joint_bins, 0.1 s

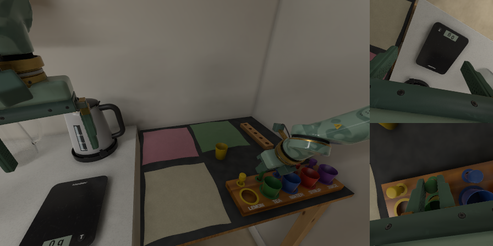R joints 12 125 -36 133 -126 34 62, 376 -461 958, 43 -11 -90, -24 -97 0, 21. L joints 134 19 -98 89 -96 116 -150, 453 58 1183, 0 0 -100, 0 100 0, 110. Torso joints 301. Base. Head -28 30. Camera 160 -42 1362, 76 -41 -50, -47 -88 0

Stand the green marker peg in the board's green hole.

128 127 128 128 126 129 129 35 128 128 128 128 128 128 128 255 128 128 128 128 128 128
